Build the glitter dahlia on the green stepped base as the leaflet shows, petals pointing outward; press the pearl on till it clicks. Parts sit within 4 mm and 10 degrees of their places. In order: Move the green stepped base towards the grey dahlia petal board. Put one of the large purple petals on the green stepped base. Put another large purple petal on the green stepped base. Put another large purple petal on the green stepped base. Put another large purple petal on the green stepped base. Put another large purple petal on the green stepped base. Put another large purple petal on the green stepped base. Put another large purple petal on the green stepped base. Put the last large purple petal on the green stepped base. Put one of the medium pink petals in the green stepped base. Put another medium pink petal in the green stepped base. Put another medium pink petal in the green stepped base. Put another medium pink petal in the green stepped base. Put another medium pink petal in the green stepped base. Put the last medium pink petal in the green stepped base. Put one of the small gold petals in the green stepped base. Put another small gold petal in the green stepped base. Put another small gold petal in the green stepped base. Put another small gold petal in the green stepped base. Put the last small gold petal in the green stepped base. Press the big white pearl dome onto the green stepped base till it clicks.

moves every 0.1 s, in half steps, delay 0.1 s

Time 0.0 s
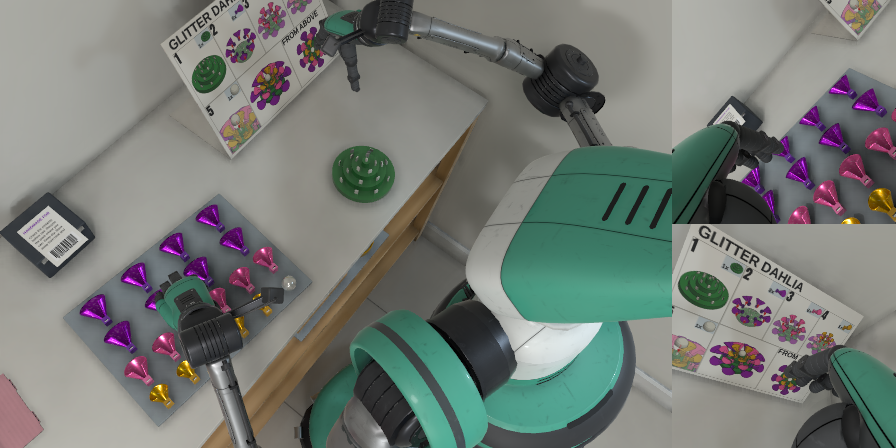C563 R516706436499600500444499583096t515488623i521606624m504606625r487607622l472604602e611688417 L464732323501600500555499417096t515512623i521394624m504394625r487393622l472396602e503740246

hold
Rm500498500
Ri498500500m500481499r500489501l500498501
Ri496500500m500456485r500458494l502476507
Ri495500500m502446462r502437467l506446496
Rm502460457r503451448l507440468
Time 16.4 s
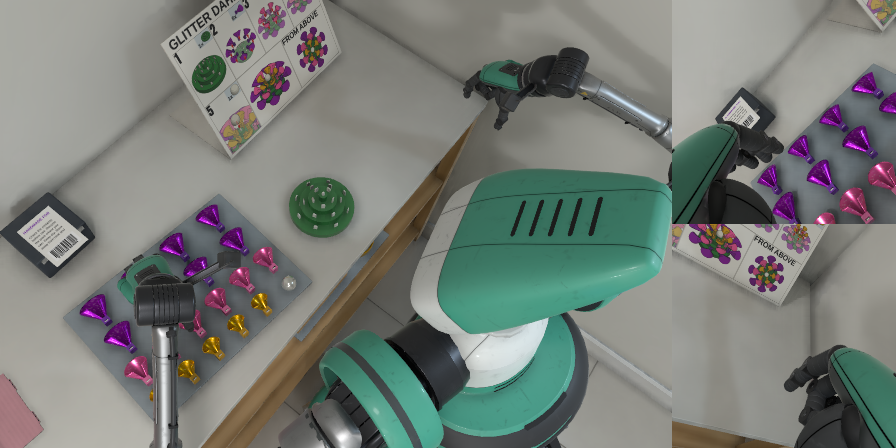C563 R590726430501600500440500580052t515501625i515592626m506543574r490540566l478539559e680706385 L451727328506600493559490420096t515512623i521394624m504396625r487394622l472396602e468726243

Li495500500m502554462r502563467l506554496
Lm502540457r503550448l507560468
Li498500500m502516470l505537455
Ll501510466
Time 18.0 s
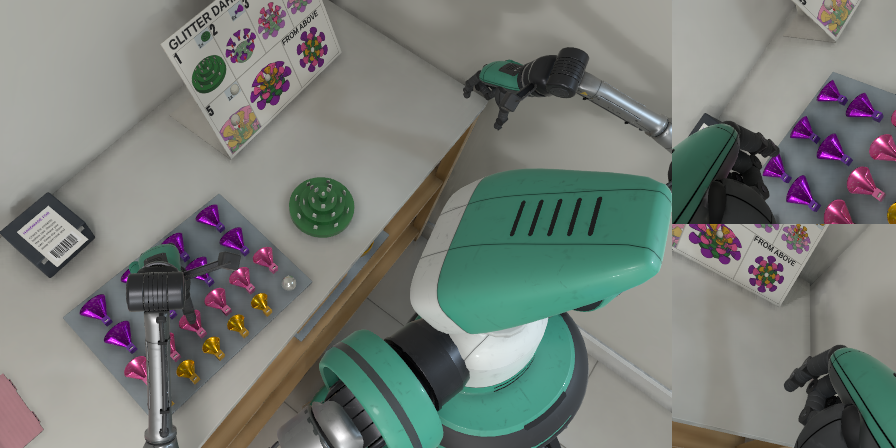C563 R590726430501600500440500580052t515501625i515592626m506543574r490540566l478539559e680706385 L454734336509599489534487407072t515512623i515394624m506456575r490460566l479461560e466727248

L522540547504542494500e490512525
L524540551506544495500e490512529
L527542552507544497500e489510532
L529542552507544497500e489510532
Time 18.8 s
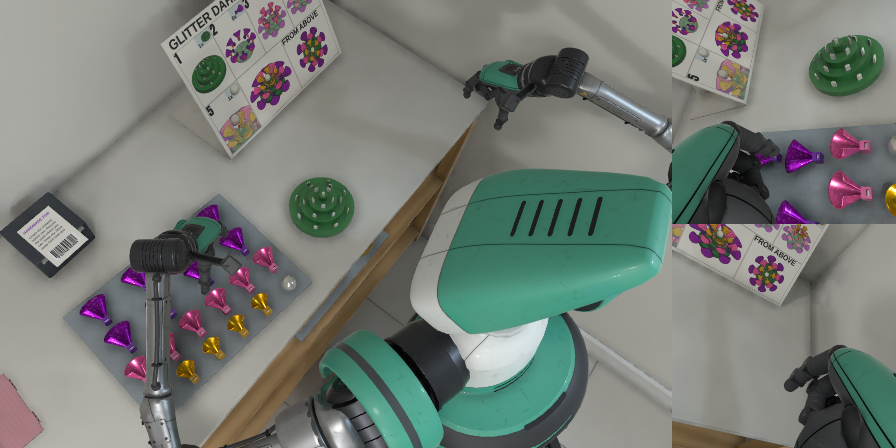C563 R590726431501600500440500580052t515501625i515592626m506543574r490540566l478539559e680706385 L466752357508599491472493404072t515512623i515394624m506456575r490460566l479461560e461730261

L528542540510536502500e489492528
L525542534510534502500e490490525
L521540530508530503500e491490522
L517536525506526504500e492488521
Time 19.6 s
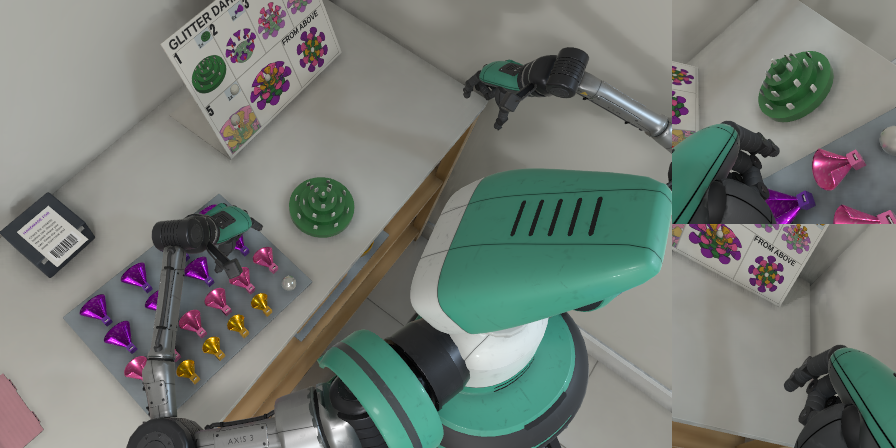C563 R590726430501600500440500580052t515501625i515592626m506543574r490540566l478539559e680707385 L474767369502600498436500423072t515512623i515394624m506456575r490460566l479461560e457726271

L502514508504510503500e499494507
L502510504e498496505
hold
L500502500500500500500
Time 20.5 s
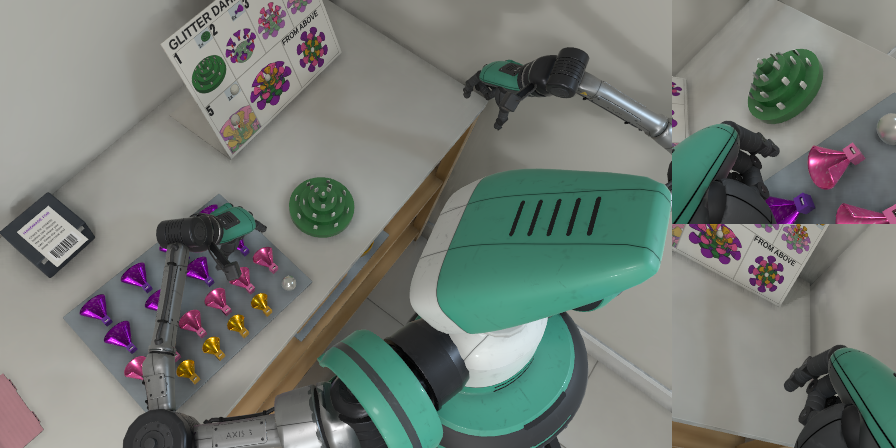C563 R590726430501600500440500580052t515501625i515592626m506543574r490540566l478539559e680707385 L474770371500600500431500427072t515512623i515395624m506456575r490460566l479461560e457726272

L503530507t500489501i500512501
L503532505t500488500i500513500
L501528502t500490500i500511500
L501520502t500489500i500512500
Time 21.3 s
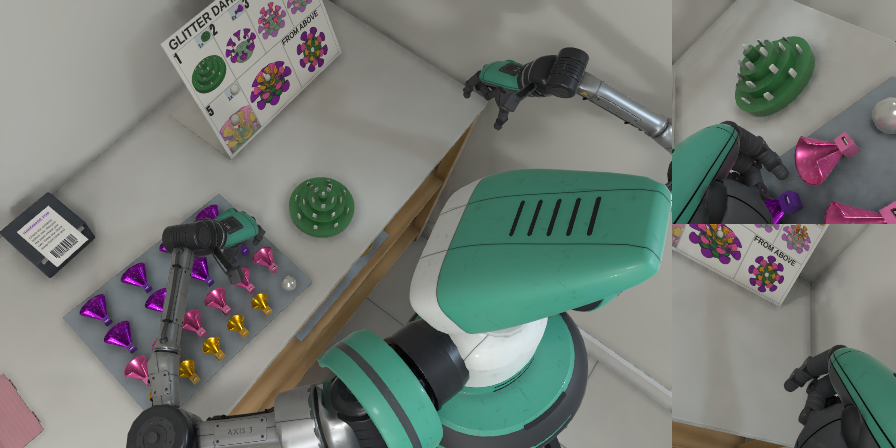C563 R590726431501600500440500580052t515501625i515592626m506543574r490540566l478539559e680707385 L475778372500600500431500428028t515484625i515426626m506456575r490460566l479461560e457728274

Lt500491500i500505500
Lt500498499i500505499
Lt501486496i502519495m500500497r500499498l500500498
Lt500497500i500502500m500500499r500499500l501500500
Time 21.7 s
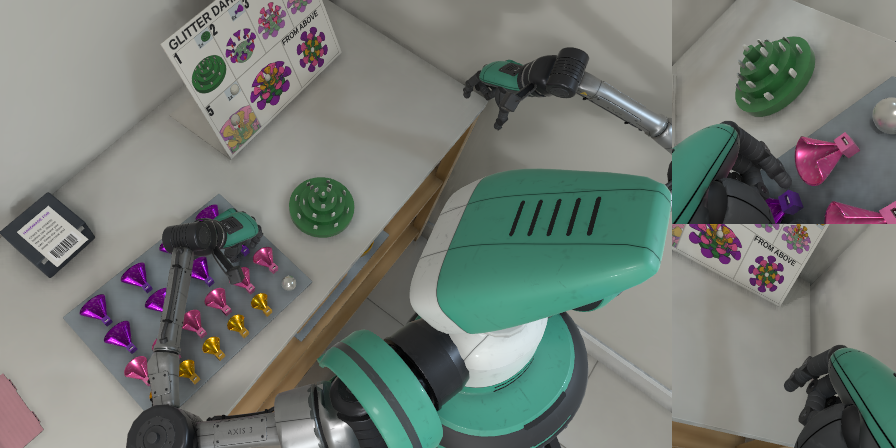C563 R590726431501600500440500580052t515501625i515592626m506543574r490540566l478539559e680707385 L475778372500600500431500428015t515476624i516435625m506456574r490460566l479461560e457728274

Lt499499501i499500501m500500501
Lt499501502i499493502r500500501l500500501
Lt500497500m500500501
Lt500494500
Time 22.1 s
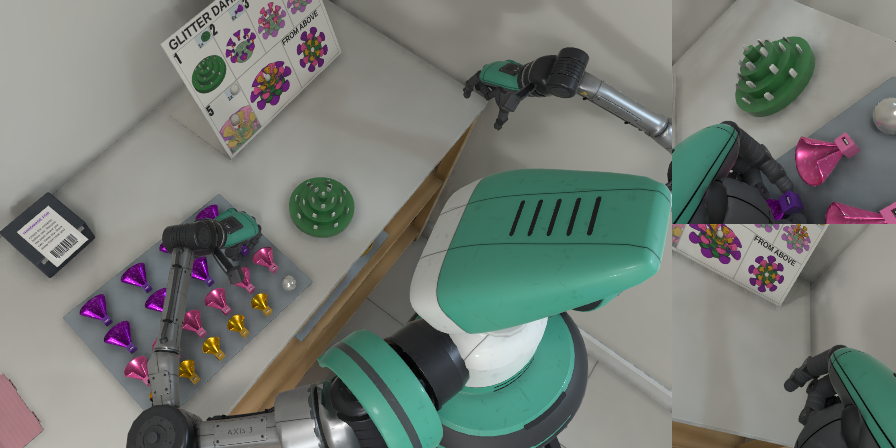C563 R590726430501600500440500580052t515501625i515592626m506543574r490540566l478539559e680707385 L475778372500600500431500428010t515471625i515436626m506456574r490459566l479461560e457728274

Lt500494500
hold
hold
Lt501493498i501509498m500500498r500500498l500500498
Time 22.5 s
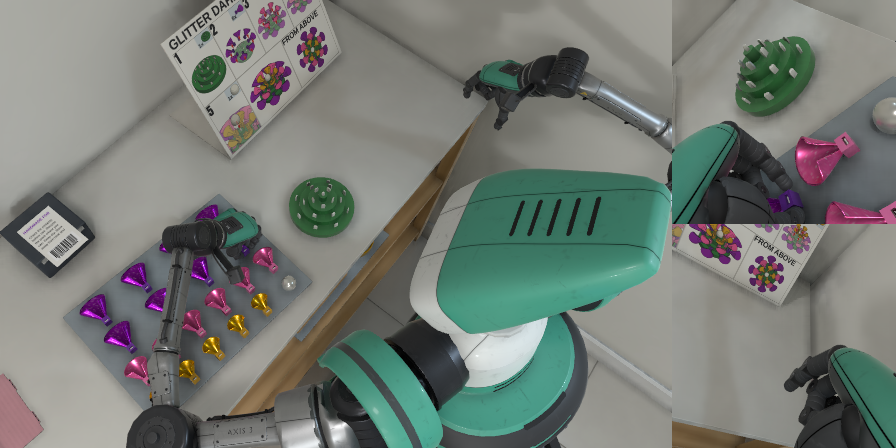C563 R590726430501600500440500580052t515501625i515592626m506543574r490540566l478539559e680707385 L475778372500600500431500428006t515466625i515434626m506456575r490459566l479461560e457728273

Lt501489496i501512496m500500497r500500497l501500497
Li501511497m500500497
Lt501489497i501508498m500500497r500500497l501499497
Lt501489497m500500497r500500497
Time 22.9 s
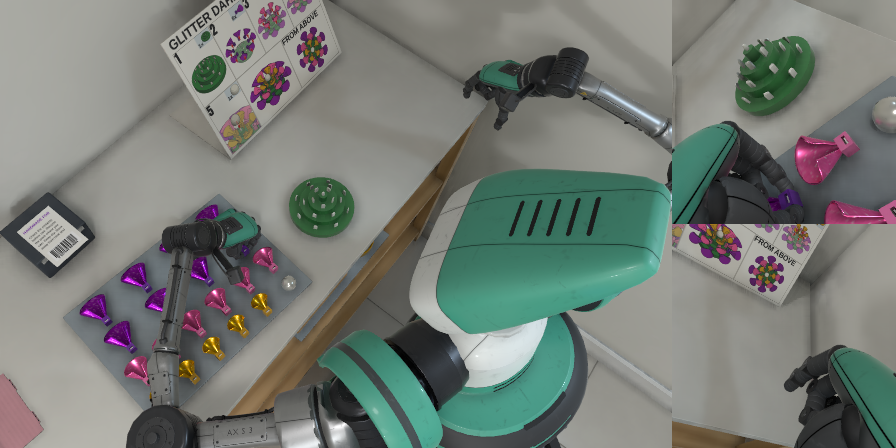C563 R590726430501600500440500580052t515501625i515592626m506543574r490540566l478539559e680707385 L475778372500600500431500428001t515464624i516440624m506456571r490460563l479461557e457728273

L503490501m500500497l500500498
L503478501m500500497r500500497l500500498
L502460499
L502444499m500500497r500499497l500499498
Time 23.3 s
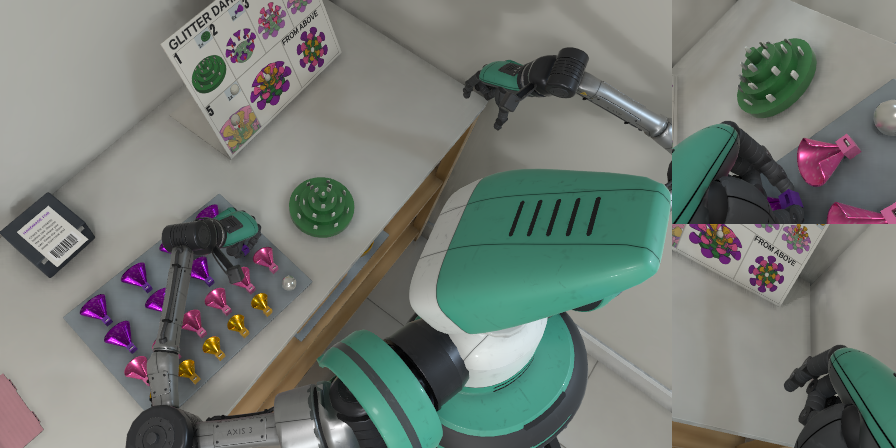C563 R590726430501600500440500580052t515501625i515592626m506543574r490540566l478539559e680707385 L475776372500600500431500428001t515464624i516440625m506456568r491460560l479460554e457727273

L504436503
L507434510500502500500i501509497m500500497r499499498l500499498
L523444529501506502500
L542458555501510502500e496498566
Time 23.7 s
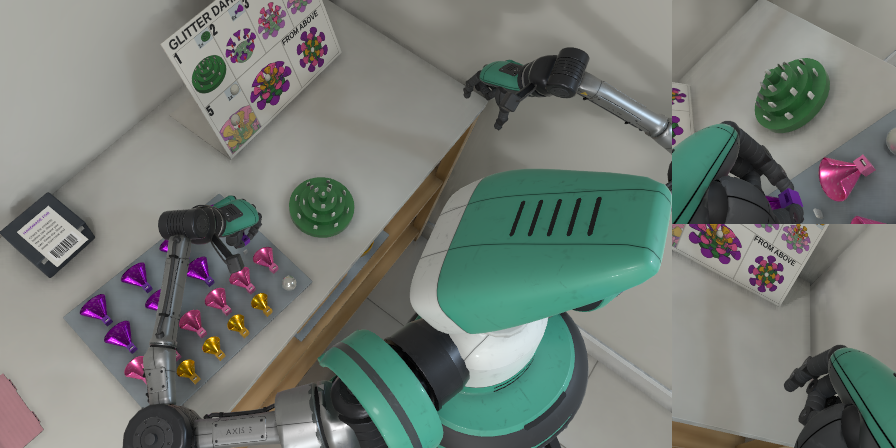C563 R590726430501600500440500580052t515501625i515592626m506543574r490540566l478539559e680707385 L476763374500600500430500429001t515464624i516440625m506456565r490459557l478459552e456725277

L561476582501514502500m500499498r500499499l500499499e501504595
L576490599504516503500e510510615
L585498608504518503500e521514623
L586500610504518503500e533508626
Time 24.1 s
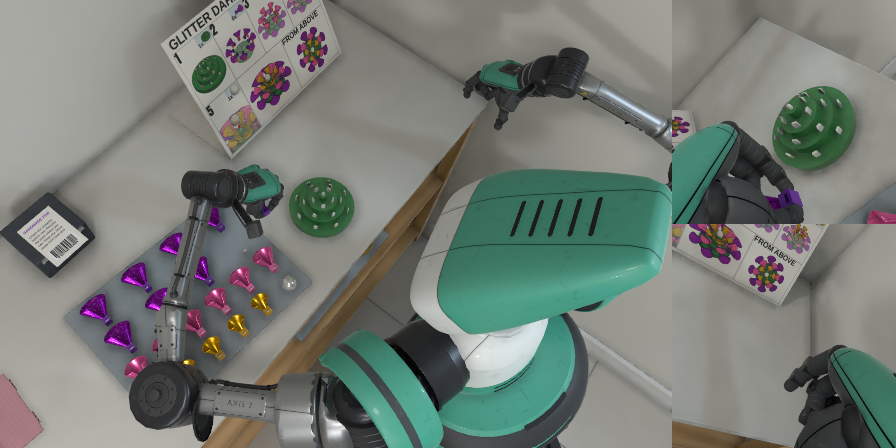C563 R590726430501600500440500580052t515501625i515592626m506543574r490540566l478539559e680707385 L489759391498600501423500436001t515464624i516440625m507455562r490458556l478458551e458727299

L577504601505518502500e540504612
L566510584506514504500
L545522558504510503500
L524528533
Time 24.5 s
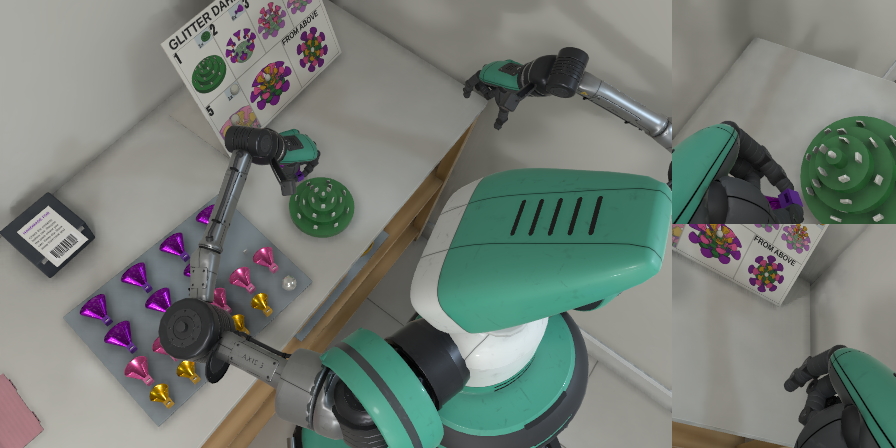C563 R590726431501600500440500580052t515501625i515592626m506543574r490540566l478539559e680706385 L504760410497600504416499445001t515464624i516440625m507455562r490458556l478458551e466727319

L509534514503502501500
L502536504
L500530500502500499500
L499522498
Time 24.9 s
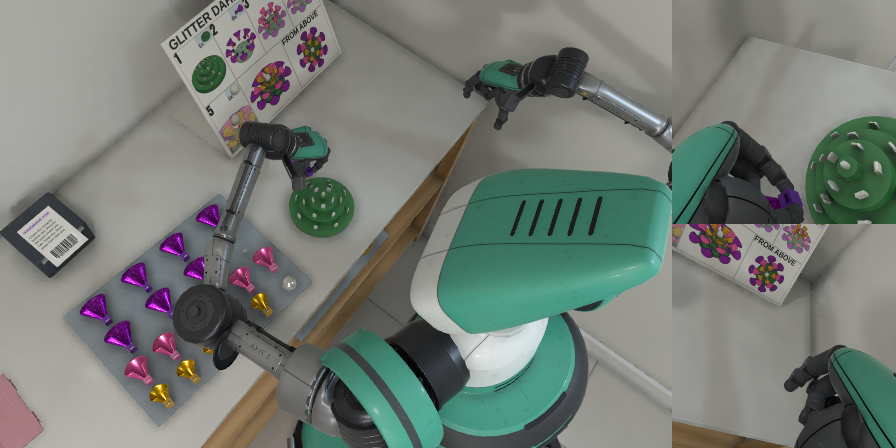C563 R590726430501600500440500580052t515501625i515592626m506543574r490540566l478539559e680706385 L506767413496600505415499447001t515464624i516440625m507455562r490458556l478458551e468730320

L499510498
L499504498
hold
L500500500
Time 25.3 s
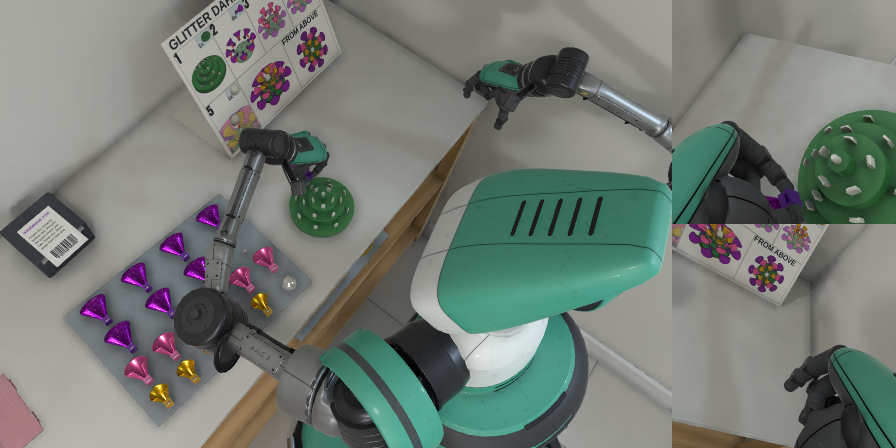C563 R590726431501600500440500580052t515501625i515592626m506543574r490540566l478539559e680706385 L506769413497600505415500447001t515464624i516440625m507455562r490458556l478458551e468731320

hold
L501504502t500490497r500499500
L501508502500502500500
L501510502499502498500
L501510502497504499500
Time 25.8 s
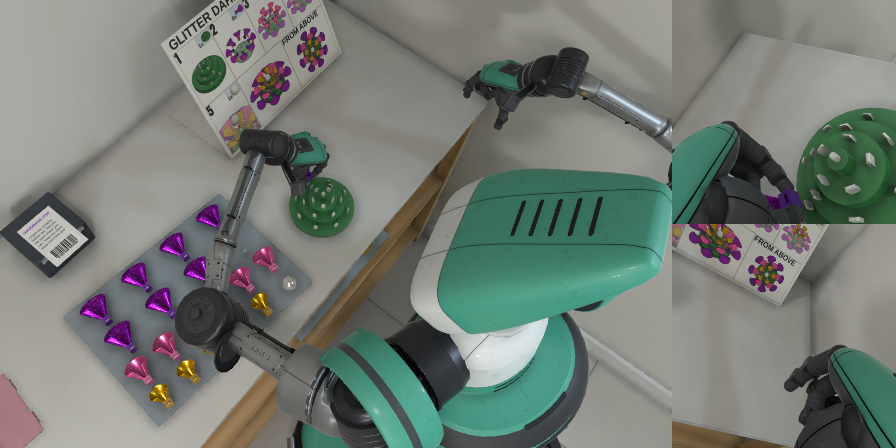C563 R590726431501600500440500580052t515501625i515592626m506543574r490540566l478539559e680706385 L506770413497600505415500448001t514464624i516440625m507455562r490457556l478458551e468732320

L501512502
L500512500
L500512500
L500510500
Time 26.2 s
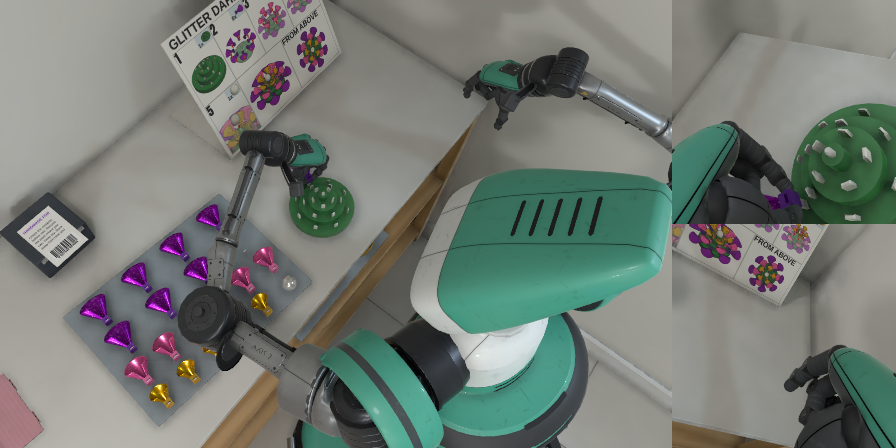C563 R590726431501600500440500580052t515501625i515592626m506543574r490540566l478539559e680706385 L506773414497600504414500449001t514464624i516440625m507455562r490457556l478458551e469733321

L500512500
L500514500
L500516500
L500516500
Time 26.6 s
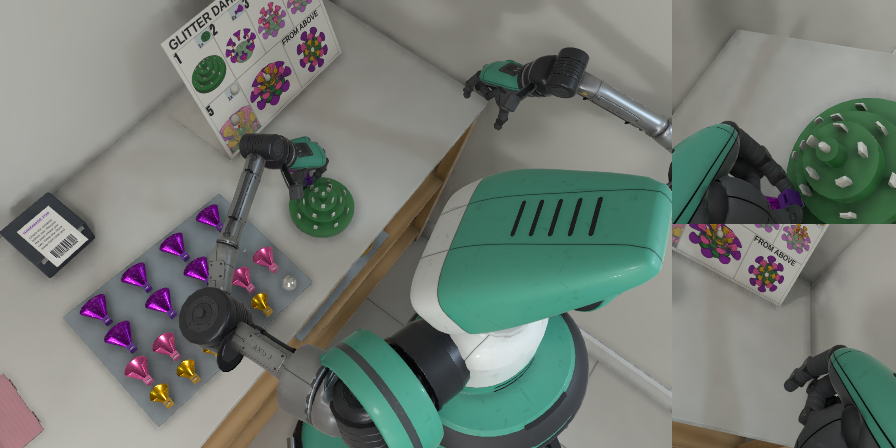C563 R590726430501600500440500580052t515501625i515592626m506543574r490540566l478539559e680706385 L506775414498600504414500449001t515464624i516440625m507455562r490457556l478458551e469734321

L500514500
L500506500
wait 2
Lt501493498i501506498
Lt500498500i500501500
Lt500501500i500499500
Lt500501500i500499500
Lt500502500i500498500
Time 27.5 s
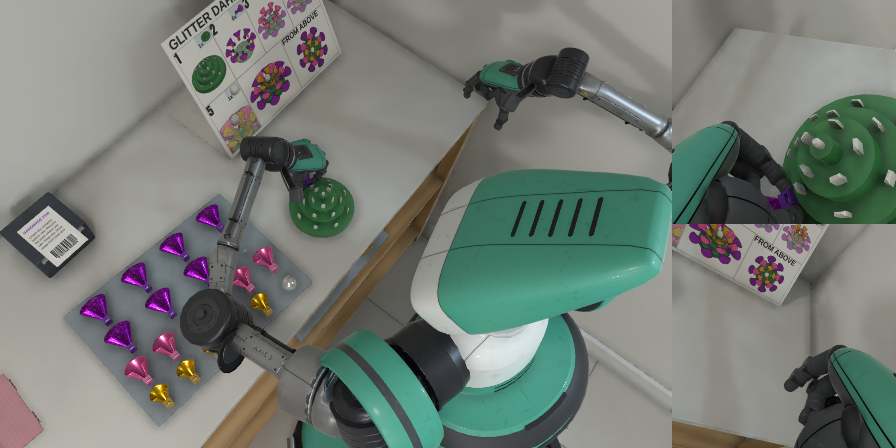C563 R590726430501600500440500580052t515501625i515592626m506543574r490540566l478539559e680706385 L506777414497600504414500449003t515465624i516438625m507455562r490457556l478458551e470735320

Lt500503500i500497500
Lt500505500i500496500
Lt500505500
Lt500505500
Lt500504500
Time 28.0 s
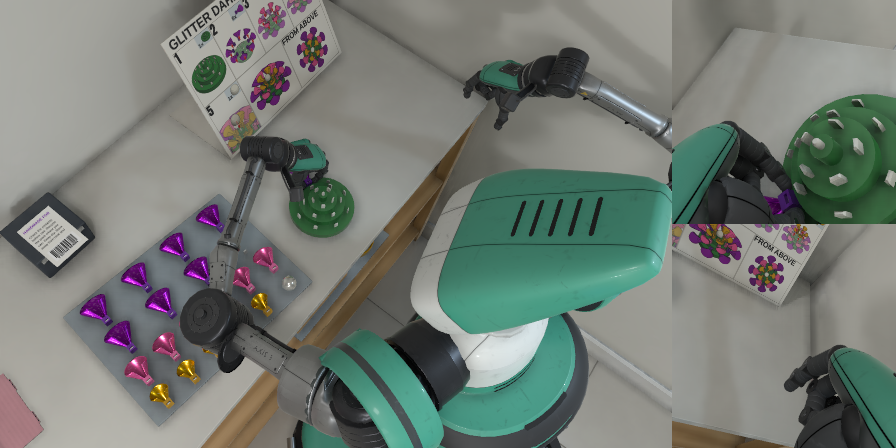C563 R590726430501600500440500580052t515501625i515592626m506543574r490540566l478539559e680706385 L507777414497600504414500449008t515468624i516436625m506455562r490457556l478458551e470735320

L499500498t500504500i499498500
L499490498
L500474500t500504501i499496501m500501503r500501502l500501502
L500454500t500499500i500499500m500502512r500503510l501503509e493476503
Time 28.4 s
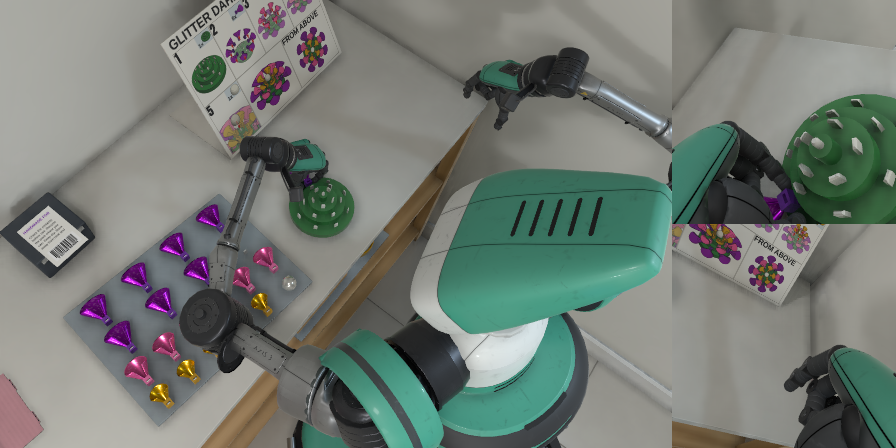C563 R590726431501600500440500580052t515501625i515592626m506543574r490540566l478539559e680706385 L506776413498600504414500449013t515472624i515434625m506455562r490457556l478458551e469734320

L499442498t501493499i501505499m500501510r500502508l501502507e491472504
L491438495499498498500t500499500i500502500m500500508r500501507l501501506e489472501
L479444488499496498500t500498500i500502500m500499502r500500502l500500502
L450454470499492498500t500503501i500497501m500500501
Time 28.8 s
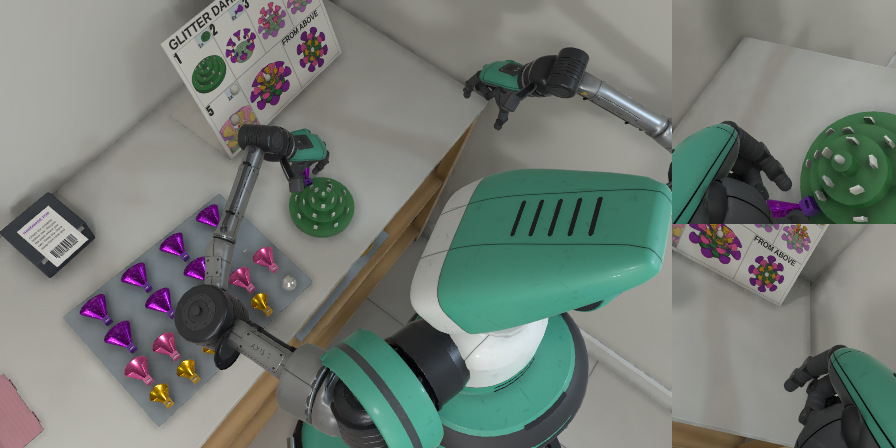C563 R590726431501600500440500580052t515501625i515592626m506543574r490540566l478539559e680707385 L505764413498600504415500448009t515470624i515435625m507457574r490460566l479461559e467728320

L423470450497488499500i500500501
L396484434496484497500
L380496424496480497500i500501500e464492411
L374500421496480497500e469490406
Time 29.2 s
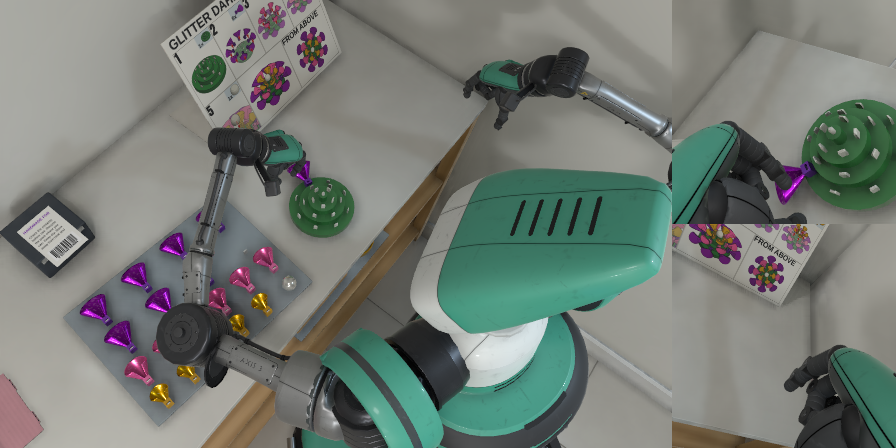C563 R590726431501600500440500580052t515501625i515592626m506543574r490540566l478539559e680706385 L488759402499600502420500440011t515472625i515434626m507457574r490460566l479461560e460727305

L380502424497480499500e478490415
L396510434497482499500e487494431
L420518447497486499500
L449528467497492499500
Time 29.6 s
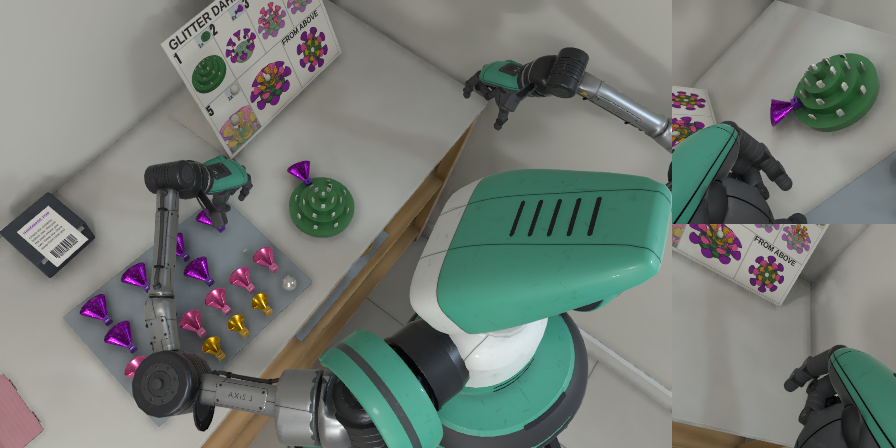C563 R590726430501600500440500580052t515501625i515592626m506543574r490540566l478539559e680706385 L465760388500600501429501430011t515472625i515435626m507457574r490460566l479461560e457725290

L474536483
L491540495
L500538500
L503528501500500500500
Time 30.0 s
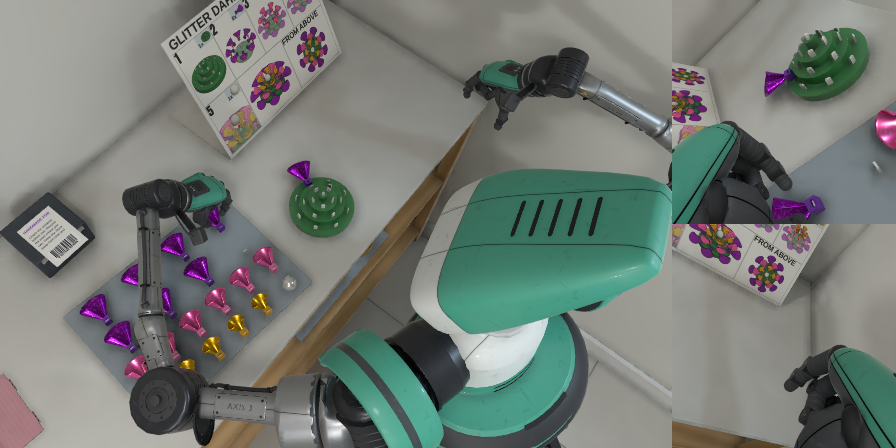C563 R590726431501600500440500580052t515501625i515592626m506543574r490540566l478539559e680706385 L460768384500600500431500428011t515472625i515434626m507457574r490460566l479461560e457728288

L502518499
L500508500
hold
L500500500
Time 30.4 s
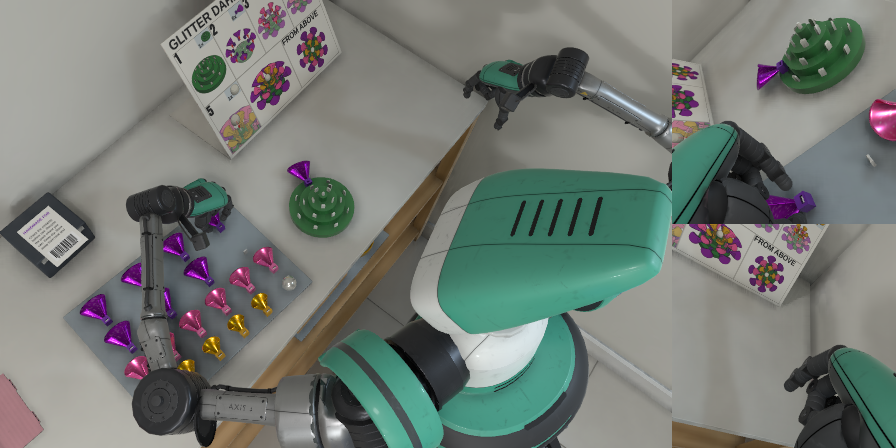C563 R590726430501600500440500580052t515501625i515592626m506543574r490540566l478539559e680706385 L460771384501600500431500428011t515472625i515434626m507457574r490460566l479461560e457729288

hold
L502502499
L504510503
L507520506
L507528506
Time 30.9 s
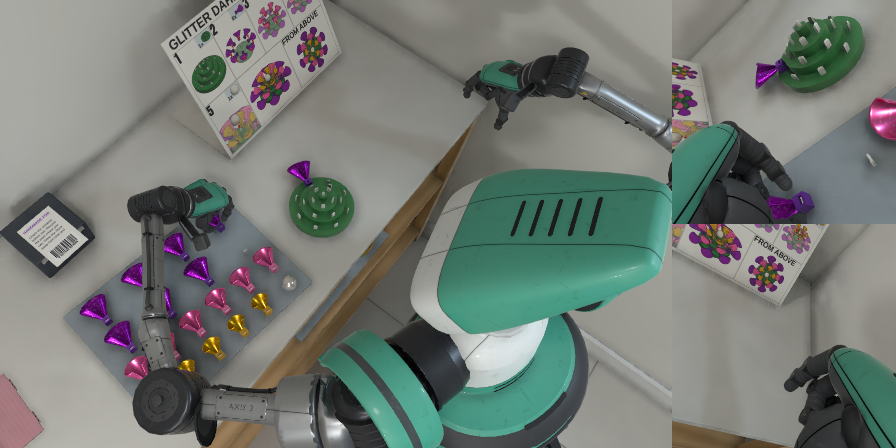C563 R590726430501600500440500580052t515501625i515592626m506543574r490540566l478539559e680706385 L461773385501600500431500428011t515472625i515434626m507457574r490460566l479461560e457730288

L504530505
L502524504
L500516500
L502508499
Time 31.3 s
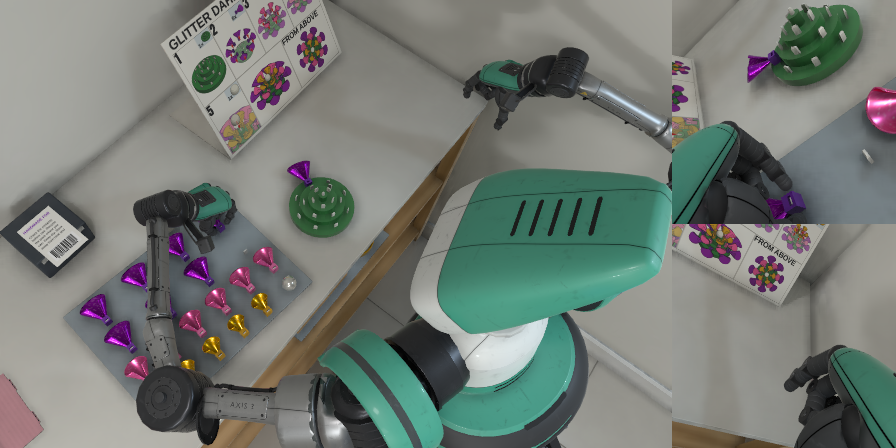C563 R590726431501600500440500580052t515501625i515592626m506543574r490540566l478539559e680706385 L461778386501600500431500428011t515472625i515434626m507457574r490460566l479461560e458732289

hold
hold
L500500500
Li499499500
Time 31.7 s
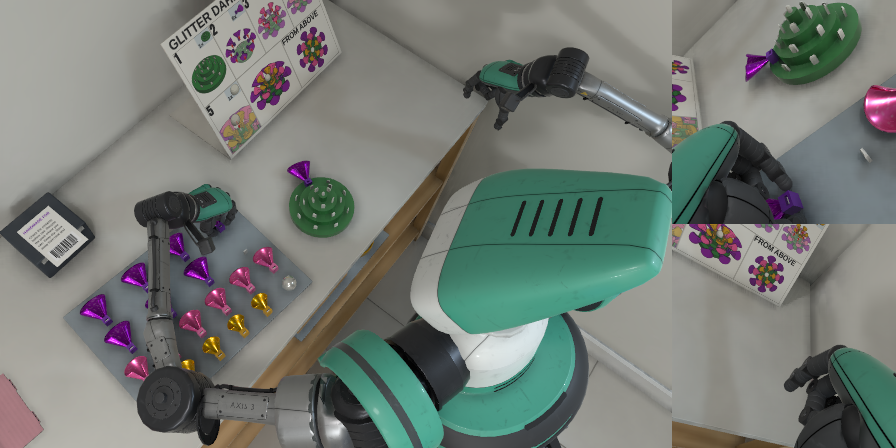C563 R590726430501600500440500580052t515501625i515592626m506543574r490540566l478539559e680706385 L461779386500600500431500428011t515472625i515435625m507457574r490460566l479461560e458732289

hold
Lt500494500i500505500
hold
L500494500t500494500i501506500
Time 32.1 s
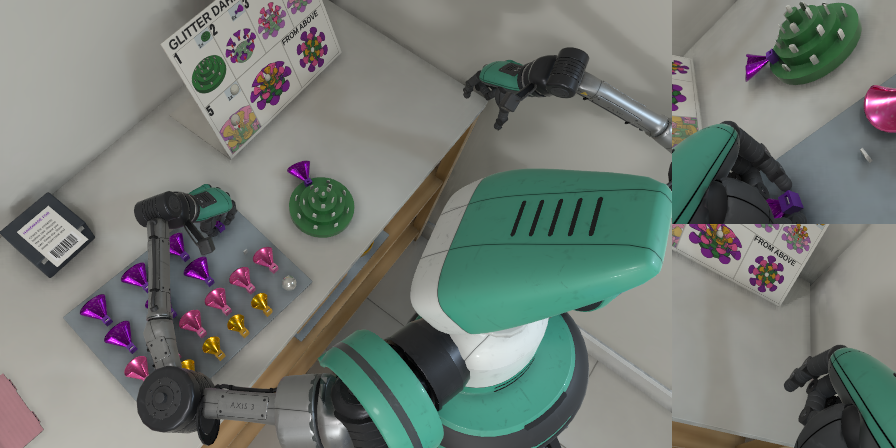C563 R590726430501600500440500580052t515501625i515592626m506543574r490540566l478539559e680706385 L461779386501600500431500428006t515468625i515438626m507457574r490460566l479461560e458732289

L500484500t500494500i501506500
L500466500t500499500i501506500
L500448500t500497499i500503499
L503436501t501492497i501506497m500500499r500500499l500500499e492472502
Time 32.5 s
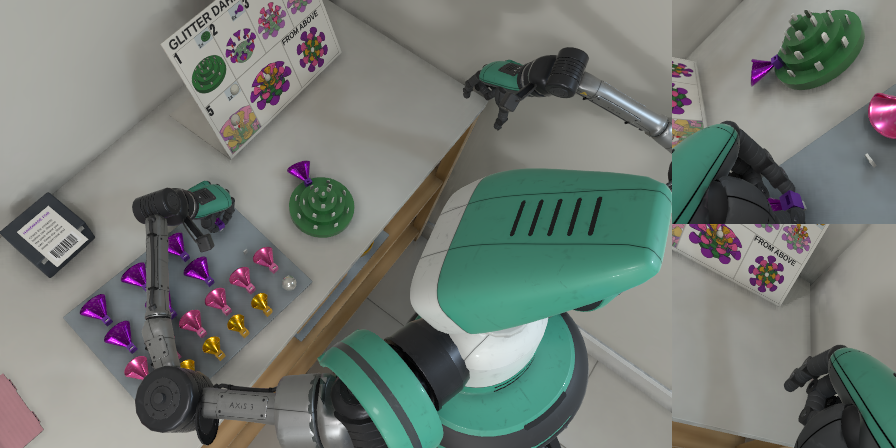C563 R590726431501600500440500580052t515501625i515592626m506543574r490540566l478539559e680706385 L461773386500600500431500428003t515467625i516442626m507457574r490460566l479461560e458730289

L508432503500496500500t501487496i501509496m500500497r500500497l501500497
L522438509501490502500t501487496i502511496
L546452522502482504500m500500497r500500497l501499497
L570470535502474504500m500500497r500500497
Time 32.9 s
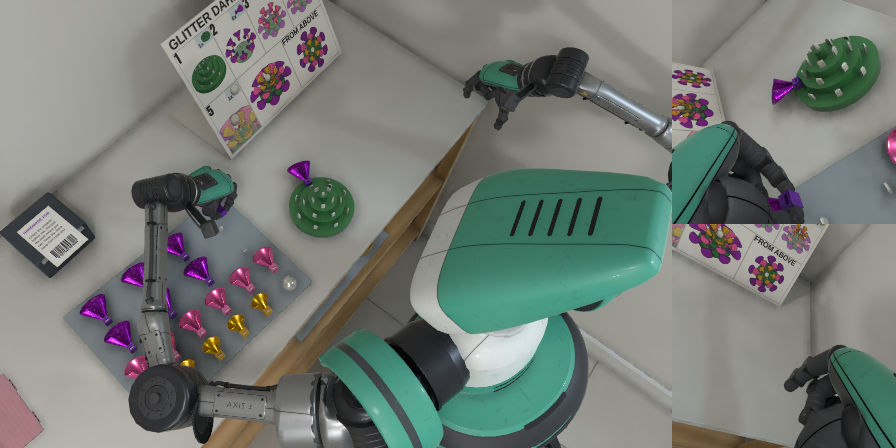C563 R590726430501600500440500580052t515501625i515592626m506543574r490540566l478539559e680706385 L466760388499600501436500423001t515465624i516441625m507456571r490460563l479461556e456725289

L592486545504466505500m500500497r500500497l500500498
L603496549504460505500m500500497r500500497l500500498
L606500551504458505500
L601502549504462505500m500500497r500499497l500499498e509500556
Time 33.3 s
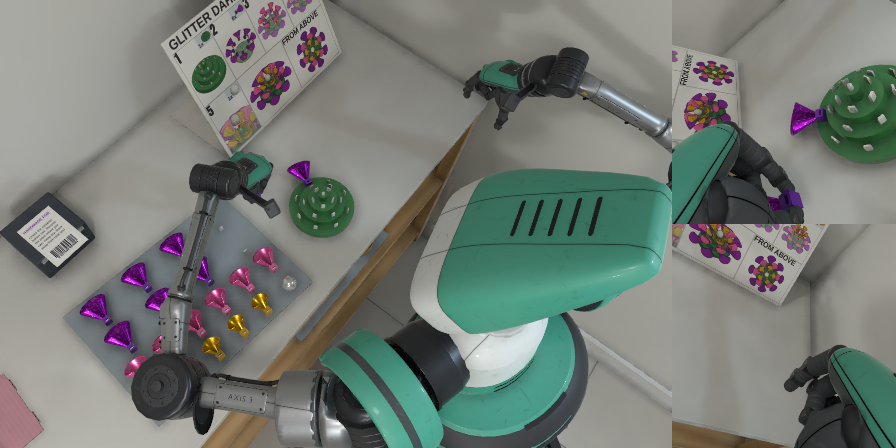C563 R590726430501600500440500580052t515501625i515592626m506543574r490540566l478539559e680706385 L485759398495600502458499409001t515465624i516441625m507456567r490460559l479460554e457726295

L589510542503468505500
L566522531502474504500m500500497l500499498
L540534519501484502500r499499499
L517540507503492501500
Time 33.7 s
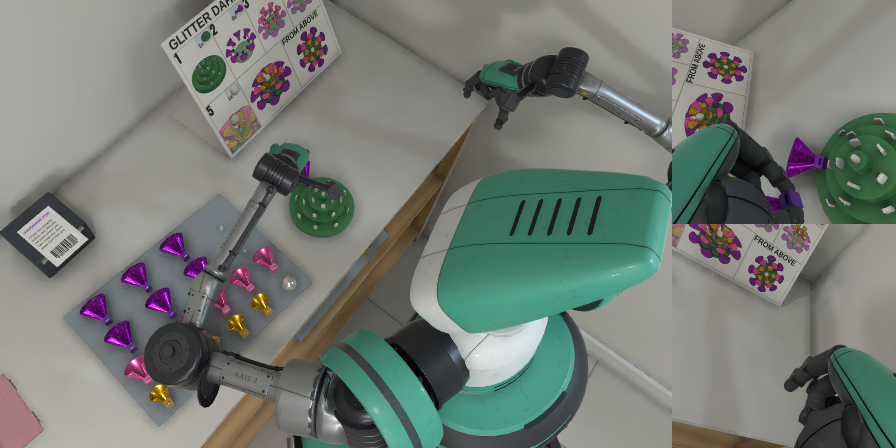C563 R590726431501600500440500580052t515501625i515592626m506543574r490540566l478539559e680707385 L500763404492600501476499403001t515465624i516441625m507456564r490459557l478459552e460728305

L504544500m500499499r500499499l500499499
L500540500500500500500
L500532500
L500518500
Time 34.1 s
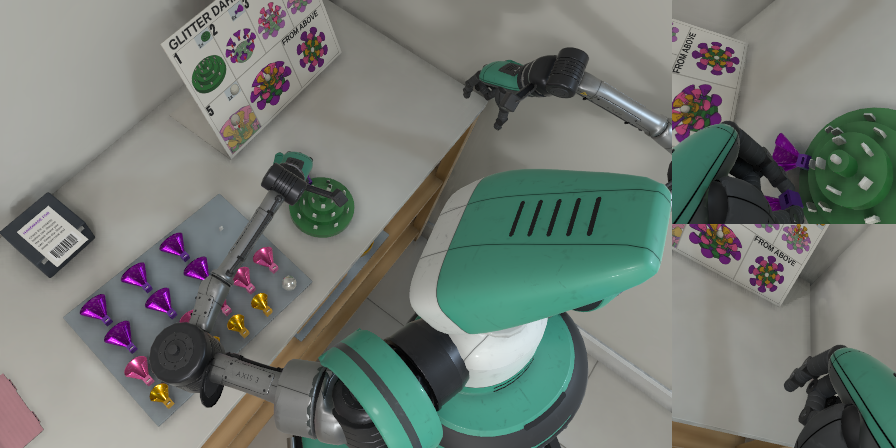C563 R590726430501600500440500580052t515501625i515592626m506543574r490540566l478539559e680707385 L500771405492600502477500403002t515465624i516441625m507455563r490458556l478458551e461731305

L499508498
hold
hold
hold
L500500500501498502500
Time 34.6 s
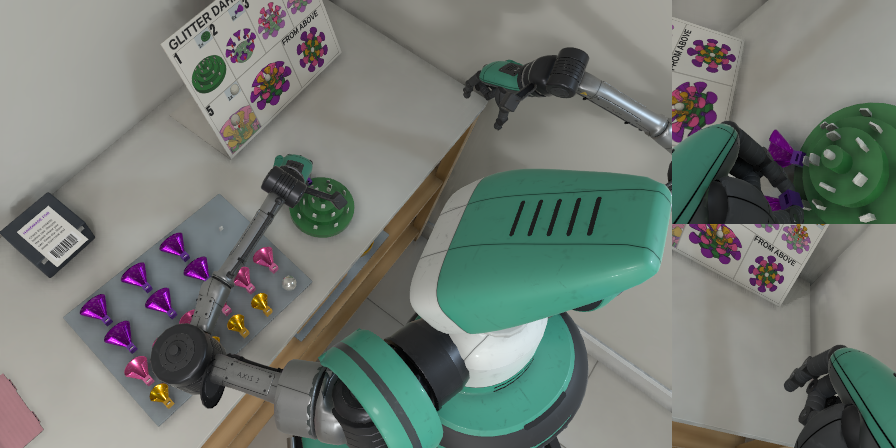C563 R590726430501600500440500580052t515501625i515592626m506543574r490540566l478539559e680707385 L500772405492600502477500403002t515465624i516441625m507455563r490458556l478458551e461732304

L502502499502496504500
L502502499502496504500
L500502500
L500506500
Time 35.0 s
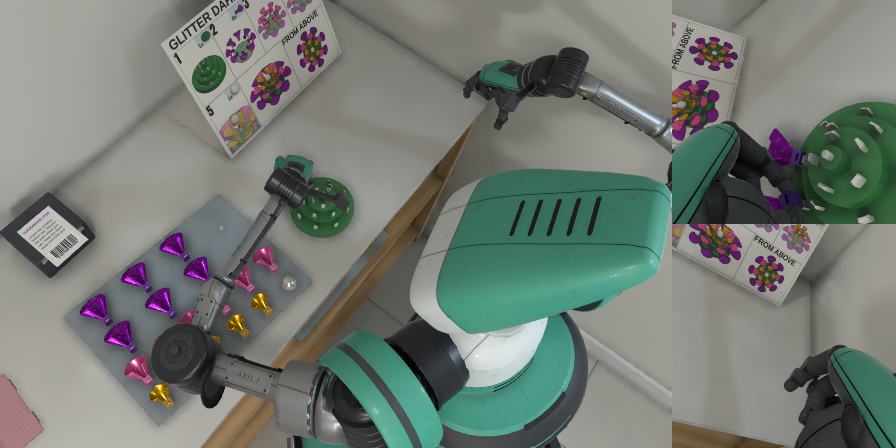C563 R590726431501600500440500580052t515501625i515592626m506543574r490540566l478539559e680707385 L500772405489599502479500402002t515465624i516441625m507455563r490458556l478458551e461732304

L500510500
L500512500
L500514500t502488496r499499500
L502516499
